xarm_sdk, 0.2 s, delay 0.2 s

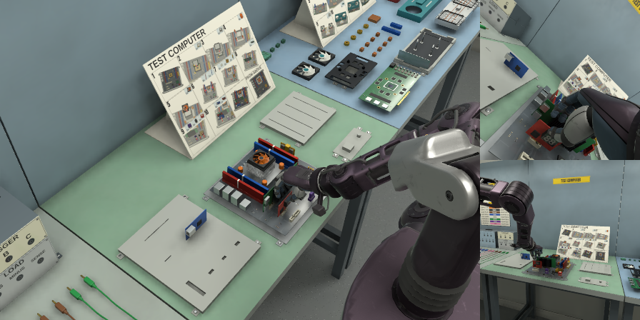R 436 -362 82, 29 -1 -96, 96 -2 29, 14, tips 13 27 104, 24 52 106, 5 55 106, -9 36 47, -19 35 42. Base. Camera 43 357 1043, 41 -56 -72, -80 -60 0
arm.set_servo_cartesian([436.2, -361.6, 81.7, 163.3, 0.1, 89.0])
arm.set_gripper_position(151)
arm.move_thumb(12.6, 26.8, 104.0)
arm.move_index(23.5, 52.1, 105.5)
arm.move_middle(4.9, 55.4, 105.5)
arm.move_ring(-8.5, 35.8, 46.6)
arm.move_little(-18.7, 34.8, 42.5)
base.move(0.0, 0.0, 0.0)

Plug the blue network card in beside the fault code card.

arm.set_servo_cartesian([493.9, -294.1, 100.1, 165.8, 0.1, 88.9])
arm.set_gripper_position(147)
arm.move_thumb(12.7, 26.6, 104.0)
arm.move_index(20.9, 52.7, 105.5)
arm.move_middle(4.9, 54.0, 105.8)
arm.move_ring(-8.4, 34.0, 52.8)
arm.move_little(-17.5, 32.4, 48.3)
base.move(0.0, -0.1, 0.0)
